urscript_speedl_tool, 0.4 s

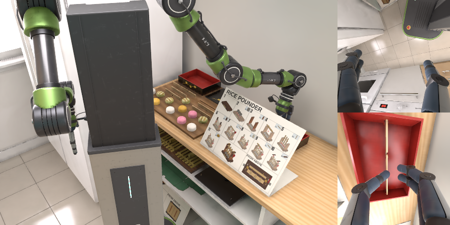R 529 902 1235, 15 98 16, 72 -21 66, 16, tips 0 -17 146, 12 16 147, -12 15 147. L -436 864 1100, -5 97 24, 20 25 -95, 126, tips 0 75 145, 12 -74 147, -12 -74 147. Base. Camera 987, -1 56 83, 100 2 0

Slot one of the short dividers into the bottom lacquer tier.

speedl(in_tool([0.048, 0.062, -0.012, -0.13, 0.31, -1.29]), a=5) # right
rq_move(223) # right
set_thumb([0.000, 0.000, 0.000]) # right
set_index([0.000, 0.000, 0.000]) # right
set_middle([0.000, 0.000, 0.000]) # right
speedl(in_tool([0.000, 0.000, 0.000, 0.00, 0.00, 0.00]), a=5) # left
rq_move(0) # left
set_thumb([0.000, 0.000, 0.000]) # left
set_index([0.000, 0.000, 0.000]) # left
set_middle([0.000, 0.000, 0.000]) # left
set_base([0.000, 0.000, 0.000])
